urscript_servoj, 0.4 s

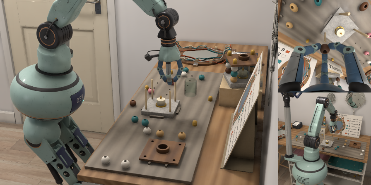R joints 7 24 99 2 46 -105, 495 -57 960, 4 1 -100, -12 99 0, 22, tips 0 -19 146, 17 10 146, -16 9 145. Torso joints 268. Base. Camera 832 -1617 1640, -26 87 -42, 96 27 -3
servoj([0.1188, 0.4137, 1.7349, 0.0410, 0.8084, -1.8381])
rq_move(215)
set_thumb([0.000, -0.019, 0.146])
set_index([0.017, 0.010, 0.146])
set_middle([-0.016, 0.009, 0.145])
set_torso([0.268])
set_base([0.000, 0.000, 0.0000])

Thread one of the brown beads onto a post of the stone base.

servoj([0.1167, 0.4533, 1.7484, 0.0422, 0.7554, -1.8381])
rq_move(242)
set_thumb([0.000, -0.008, 0.141])
set_index([0.002, 0.001, 0.138])
set_middle([-0.002, 0.001, 0.138])
